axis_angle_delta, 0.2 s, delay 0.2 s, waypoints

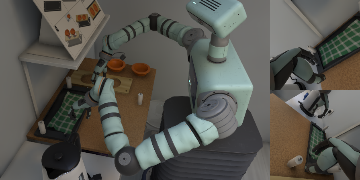R 506 -199 913, 1 0 -100, 54 84 1, 39, tips 13 13 104, 18 65 106, 4 65 105. L 542 67 925, 0 -2 -100, -99 -11 0, 40, tips 13 -13 104, 18 -65 105, 3 -65 105. Base. Camera 331 772 1692, 0 -77 -64, -100 -6 7

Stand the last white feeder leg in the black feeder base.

right position: -2.6 -0.1 0.2; rotation: 0.10 0.21 0.97 2.5; gripper: 3.9; thumb: 0.0 0.0 0.0; index: 0.0 0.0 0.0; middle: 0.0 0.0 0.0
left position: -12.6 -6.7 0.0; rotation: 0.02 0.01 -1.00 22.7; gripper: 4.0; thumb: 0.0 0.0 0.0; index: 0.0 0.0 0.0; middle: 0.0 0.0 0.0
base: 0.0 0.0 0.0
